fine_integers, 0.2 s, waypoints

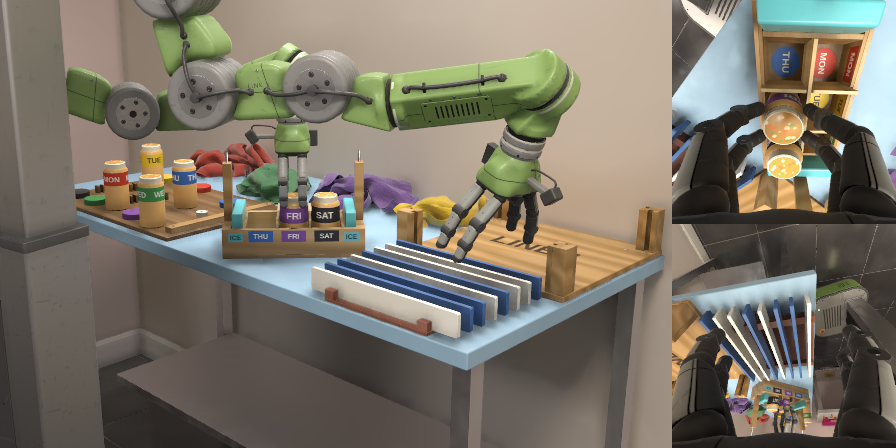R 289 -607 156, 11 33 -94, -95 31 0, 126, tips 18 -74 147, 18 74 147, -18 74 147, -18 -74 147. L 463 -112 113, 0 -1 -100, 80 60 -1, 41, tips 18 29 147, 18 -29 147, -18 -29 147, -18 29 146. Base. Camera -864 -1131 532, 79 55 -27, 57 -82 0
28945,-60743,15623,-16657,22980,3017,12610,1842,-7385,14667,1842,7367,14672,-1842,7367,14672,-1842,-7367,14672,46266,-11179,11324,14082,28068,-108,4148,1817,2851,14682,1842,-2897,14667,-1842,-2872,14668,-1842,2895,14640,0,0,0

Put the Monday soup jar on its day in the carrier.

28954,-60741,15624,-16659,22982,3017,12610,1842,-7381,14669,1842,7362,14675,-1842,7362,14675,-1842,-7362,14675,46350,-10954,13322,14075,28062,-114,4117,1836,2921,14675,1842,-2872,14667,-1842,-2849,14673,-1842,2874,14640,18,-25,-2
